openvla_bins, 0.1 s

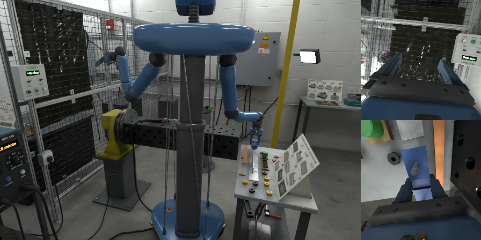R 600 185 1756, -2 95 31, -95 -11 29, 45. L -589 -426 1646, -77 24 60, -54 26 -80, 94. Base. Camera 791, 1 -95 -31

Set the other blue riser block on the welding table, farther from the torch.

124 106 125 128 128 128 95 128 128 128 128 128 128 255 128 128 128
